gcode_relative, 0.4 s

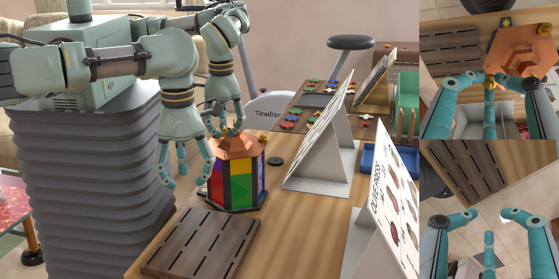R 416 -382 1019, 0 0 -100, 39 -92 0, 44, tips 0 -30 147, 26 15 147, -26 15 147. L 433 -106 1002, 0 1 -100, -27 96 1, 18, tips 0 18 145, 15 -8 145, -15 -8 145. Base. Camera 664 -1076 1412, -25 88 -40, 97 24 -6

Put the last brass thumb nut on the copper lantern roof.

T1 G91 G1 X0.1 Y0.5 Z0.2 A0.0 B0.0 C0.0 S44.5
T2 G91 G1 X-0.1 Y0.5 Z-1.1 A0.0 B0.0 C0.0 S3.9
